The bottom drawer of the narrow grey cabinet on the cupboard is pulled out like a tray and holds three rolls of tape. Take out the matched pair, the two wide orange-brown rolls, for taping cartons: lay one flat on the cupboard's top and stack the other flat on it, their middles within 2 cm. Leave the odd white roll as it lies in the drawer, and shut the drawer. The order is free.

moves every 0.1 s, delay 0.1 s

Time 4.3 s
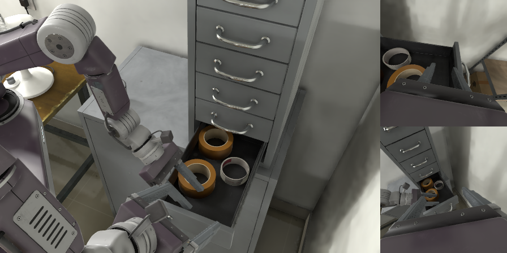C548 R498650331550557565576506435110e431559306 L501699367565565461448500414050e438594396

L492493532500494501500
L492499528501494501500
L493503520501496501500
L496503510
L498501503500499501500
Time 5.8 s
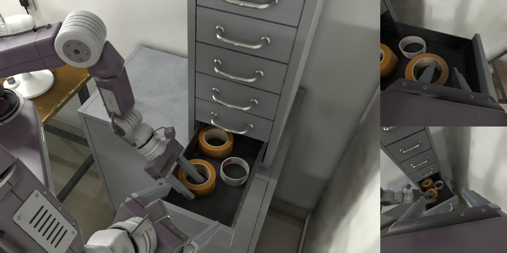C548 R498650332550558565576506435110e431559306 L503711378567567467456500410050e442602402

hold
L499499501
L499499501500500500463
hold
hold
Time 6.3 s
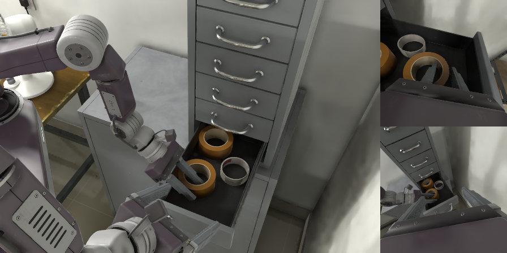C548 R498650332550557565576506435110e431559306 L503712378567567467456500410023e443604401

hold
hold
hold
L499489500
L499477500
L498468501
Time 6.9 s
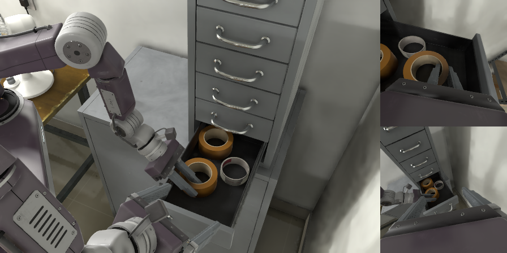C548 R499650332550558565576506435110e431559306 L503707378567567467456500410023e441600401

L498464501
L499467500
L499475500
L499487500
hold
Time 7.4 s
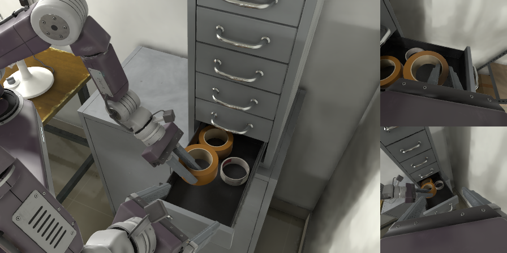C548 R498650332550557565576506435110e431559306 L503693378567567467456500410023e435588402

L500499501500500499500
hold
hold
L492496510500499500500
L484492521500498500500
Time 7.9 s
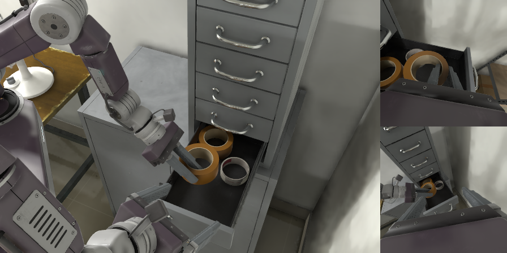C548 R498650331550557565576506435110e431559306 L502693380567567468456500410023e435588402

L477492533500497500500
L471494541500497500500
L468497546500496500500
L468501547500496500500
L470506548500497500500
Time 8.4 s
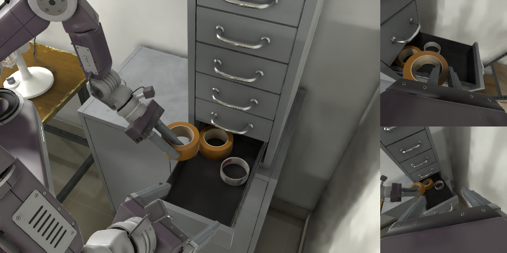C548 R498650332550557565576506435110e431559306 L488691401569566472462500407023e430583418

L473511548500497500500
L478517548501497500500
L484522549501498500500
L493526549
L499528548
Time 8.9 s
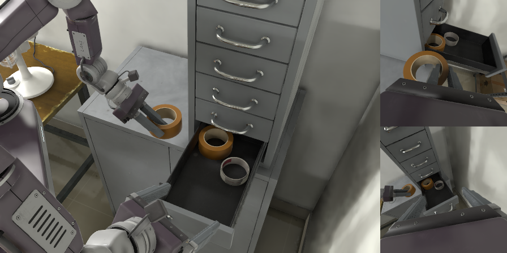C548 R498650332550557565576506435110e431559306 L478701427570566474465500406023e425593442

L504530546
L507531542
L506529532
L504526521
L502519510
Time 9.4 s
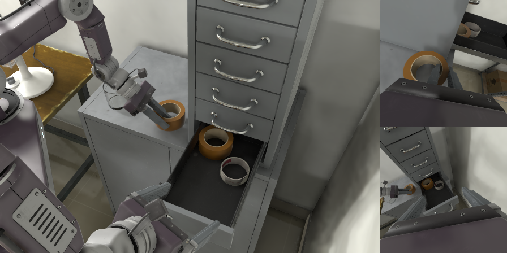C548 R498650332550558564576506435110e431559306 L481717447570566474465500406023e423610454

L500512503
L500505500
hold
hold
hold
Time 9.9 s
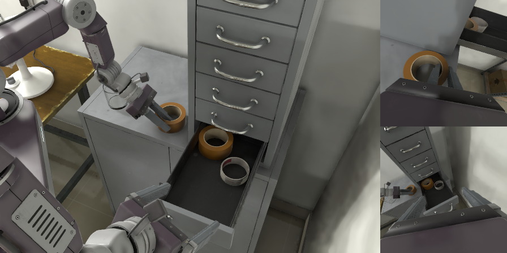C548 R498650332550558565576506435110e431559306 L482721448570567475466500406023e424613455

L499500499499500500527
hold
hold
L500499500
hold
hold
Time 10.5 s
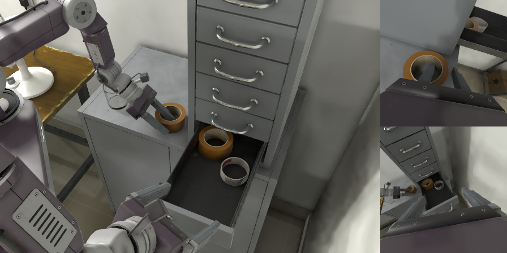C548 R498650332550558564576506435110e431559306 L482721448570567474466500406050e424614455

hold
hold
hold
L499499499
L499499498
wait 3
L497489501
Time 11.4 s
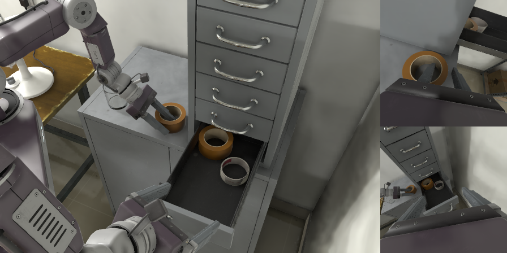C548 R498650332550558565576506435110e431559306 L482721447570567474466500406050e424614455

L494477501
L492466499
L492458494500500500512
L495457483
L500462471500500499528
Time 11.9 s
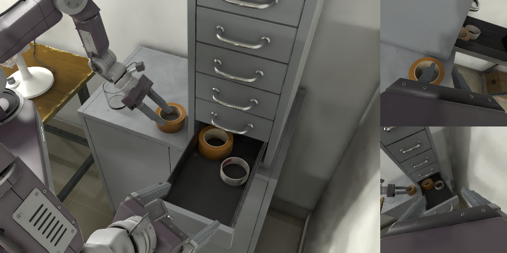C548 R498650332550558565576506435110e431559306 L479705446570567475466500406062e420596450

L508473461
L514484455
L521492454499499500500
L526496458499498499500
L533498465
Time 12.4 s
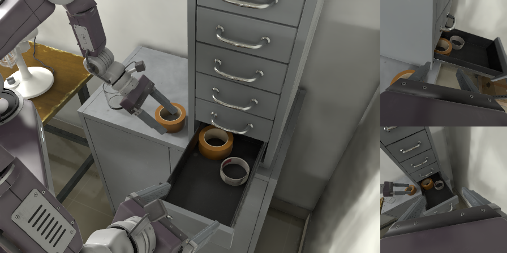C548 R498650332550558564576506435110e431559306 L486695424571566476468500405078e427587432

L539500471
L541504478499499499500
L540507483500498499500
L531507489
L520505493500499499500
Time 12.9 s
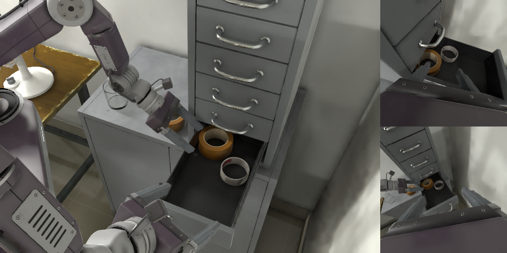C548 R498650332550558564576506435110e431559306 L507697411572566477470500405078e436593420

L509503498
L502500501
L499499501
hold
hold
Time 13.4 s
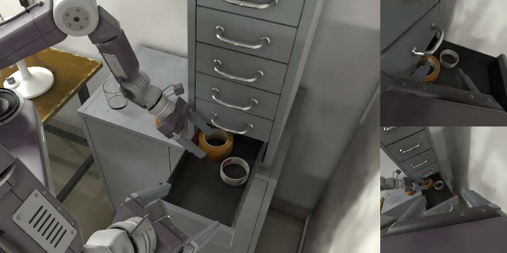C548 R498650332550558565576506435110e431559306 L511698410573565478470500404078e437595419

hold
L499500501
hold
L498499501
hold
hold
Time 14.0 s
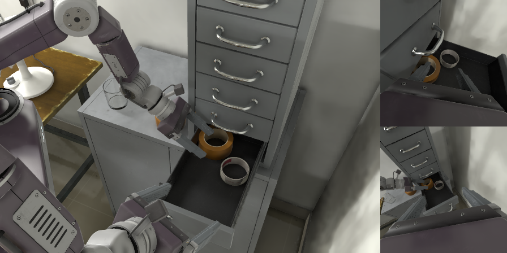C548 R498650332550558565576506435110e431559306 L511698410573565478470500404078e437595419

hold
L507507500
L514515500
L515522500
L514524499
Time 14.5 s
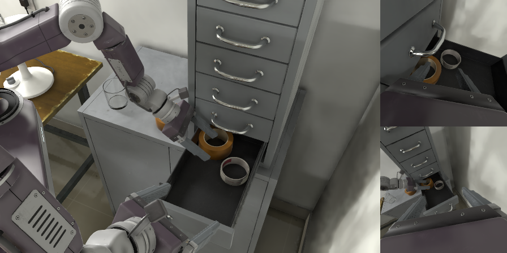C548 R498650332550558565576506435110e431559306 L516705410572565477470500405078e440602419

L509522499
L504516499
L501508500
hold
hold
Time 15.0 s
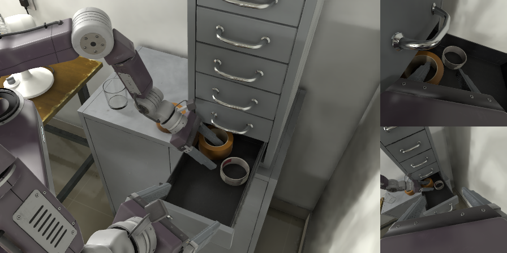C548 R498650332550558565576506435110e431559306 L519712409573565478470500405078e443610419

L499499500500500500460
L499499500500500500460
L499499500500500500460
L499500500500500500470
hold
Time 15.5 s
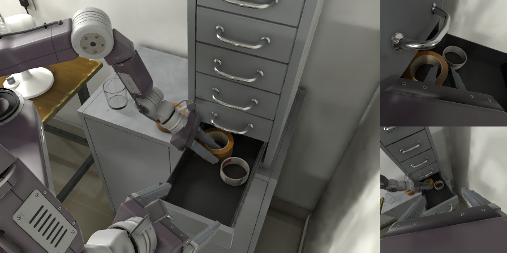C548 R498650332550558565576506435110e431559306 L519712409572565478470500405023e443610419

hold
hold
hold
L498492500
L498484498
L498479495
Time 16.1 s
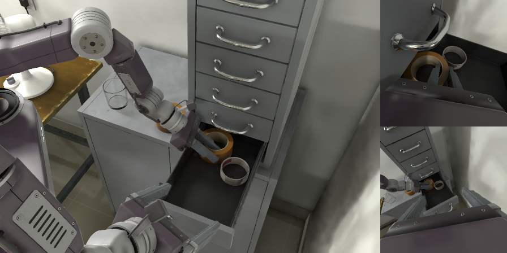C548 R498650332550558565576506435110e431559306 L519710409572565478470500404023e442607418

L496480492
L494487487
L492494483
L491495482
L491494483
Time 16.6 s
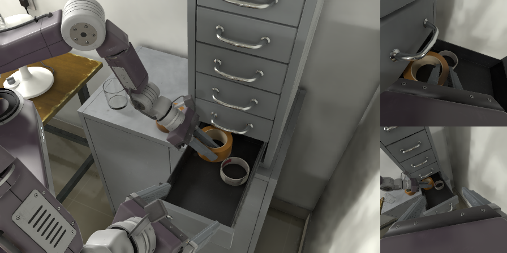C548 R498650332550557565576506435110e431559306 L516703402572565478470500404023e441600413

L493488488
L495482494
L496480497
L497483499
L498490500
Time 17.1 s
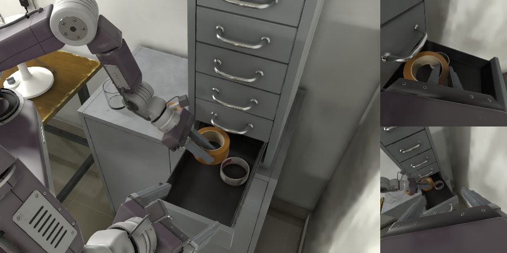C548 R498650332550557565576506435110e431559306 L514696398572565478470500404023e438593410

hold
hold
hold
R500505500500499500490 L488497501500499500500
R502512500499498500469 L476496501500498500500
R504520499498496500500 L464495502500497500500
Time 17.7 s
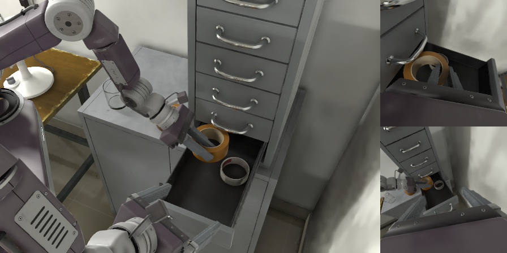C548 R499652332549558565577506436086e434560304 L511694398573565478471500404023e436590410

R506526498498495500475 L455494504500496501500
R508532498498495500500 L452494511500496501500
R509534499498495499475 L453495519501497501500
R509535499497495499500 L460499531500498500500
R509535499497494500478 L469503541
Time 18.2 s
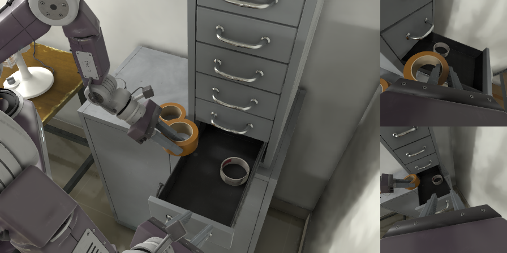C548 R503666331544559567582504443028e448569298 L490692402573566483477500403023e431584413

R509535500497494500500 L479506548500499500500
R509535500497495500495 L486509551
R510535500497495500500 L494511551500499500500
R510534501498495500500 L501513550500499499500
R510534504498495499500 L505516547
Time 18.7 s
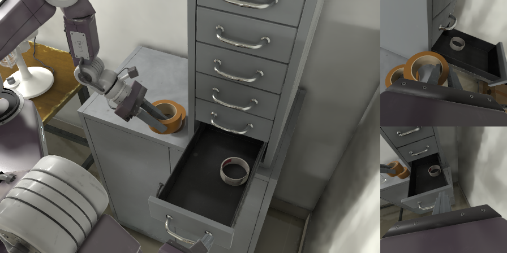C548 R510688331535563569589502454000e465588293 L481696430574565484479499402023e424589440

R510532507498496499500 L507519543501498500500
R510527510498498499500 L505521533
R508522512499499499500 L503521520
R505515511 L500517510
R503508509499500500500 L499511503
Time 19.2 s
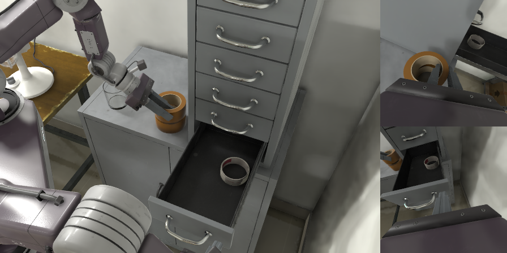C548 R515703336531564570591500459000e473600295 L484708447574565485480500402023e424601449

R501503505 L499504500
hold
hold
hold
hold
hold
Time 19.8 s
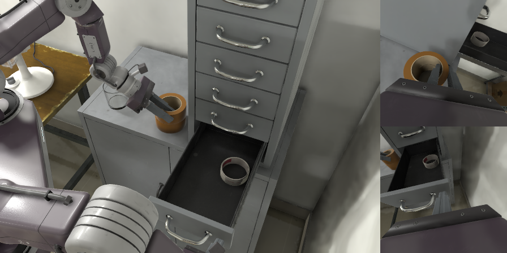C548 R516705337531565570591500459000e474601296 L484709448574566486480501402023e424602449

R499498500
hold
hold
hold
L499499500500500500500
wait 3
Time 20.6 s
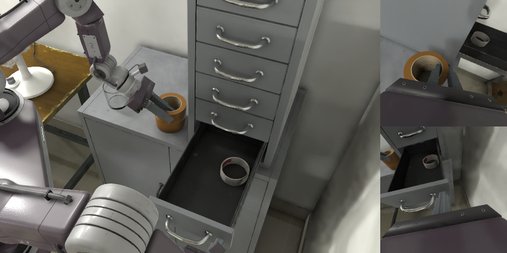C548 R516705337531565570591500459000e474601296 L484709448574566486481501402023e424602449

L499499500500500500527
hold
hold
hold
hold
hold
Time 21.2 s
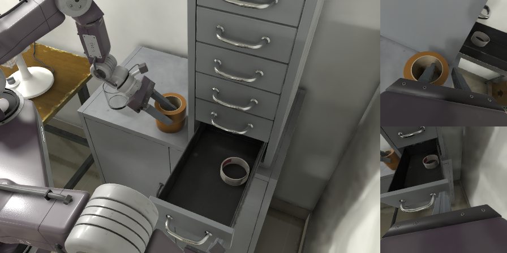C548 R516705337531565570591500459000e474601296 L484709448574566486481501402050e424602449

R502499508 L496490499499500499500
R506499516501500500500 L492479500
R509499524501500499500 L487470502499500499500
R512499530501500499500 L482465503499500500528
R516499539501500499500 L477465505
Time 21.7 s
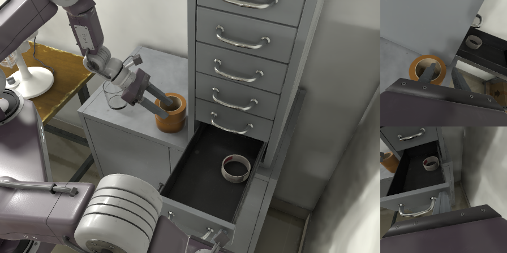C548 R520705347532564570591500459000e476602303 L479697448574565486481500402052e418591448

R519499545502500499500 L474468506500500500540
R520499547 L478475505500500500532
R520499547502500499500 L484483503
R519499546 L491491502
R519499546502500499500
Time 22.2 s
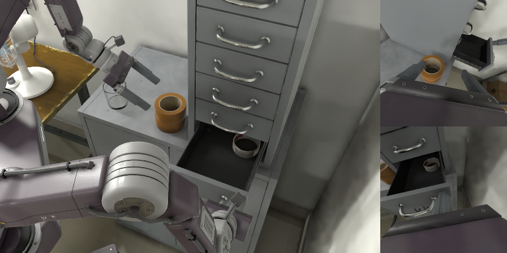C548 R531705371532561572591500459000e479607321 L469686451574565486481500402110e408580447

R520499546
R520499546501500499500
R520498546502500498500
R519498545
R517498539
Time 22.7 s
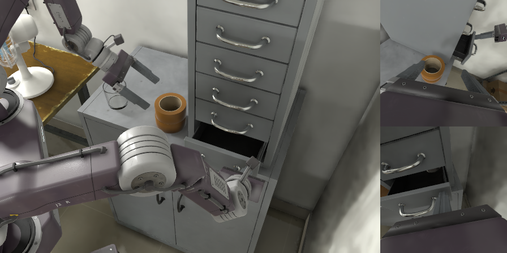C548 R542705396532559574592500460000e479617335 L469686451574565486481500402110e408580447

R514499531501501499500
R510499522
R508499516
R506499513501500499500
R505499511
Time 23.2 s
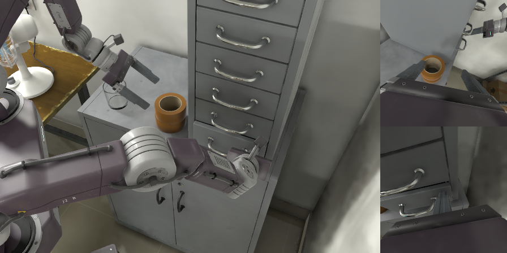C548 R548705409533558574591500459000e478625341 L469686451574565486481500402110e408580447

R503499506
R500498501
hold
hold
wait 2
R499499498
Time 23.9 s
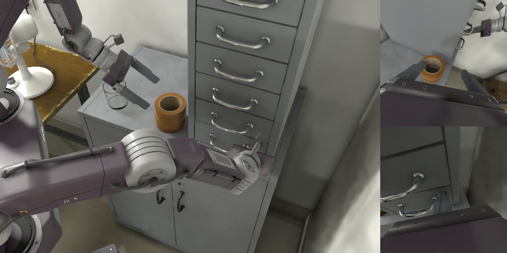C548 R549705411533558575591500459000e478627342 L469686451574565486481500402110e408580447

R499500498 L499499498
hold
hold
hold
R494497491
R488495482500500500514
